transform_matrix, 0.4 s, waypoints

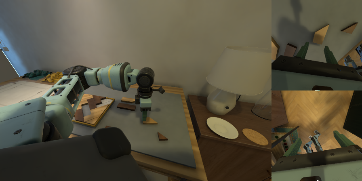R 287 -401 148, 1 -1 -100, -57 -82 0, 110. L 421 355 69, 0 0 -100, -55 -84 0, 53. Base. Head 55 32. Camera 175 73 447, 49 69 -53, 82 -57 0
right matrix: 0.820 -0.572 0.011 0.287 -0.572 -0.820 -0.010 -0.401 0.014 0.002 -1.000 0.148; gripper: 0.110
left matrix: 0.838 -0.546 -0.005 0.421 -0.546 -0.838 -0.002 0.355 -0.003 0.004 -1.000 0.069; gripper: 0.053
base: 0.000 0.000 0.000
head: 0.961 0.559

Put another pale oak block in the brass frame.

right matrix: 0.828 -0.560 0.009 0.286 -0.560 -0.828 -0.011 -0.401 0.014 0.003 -1.000 0.148
left matrix: 0.817 -0.577 -0.002 0.440 -0.577 -0.817 -0.003 0.339 0.001 0.004 -1.000 0.062
head: 0.944 0.561
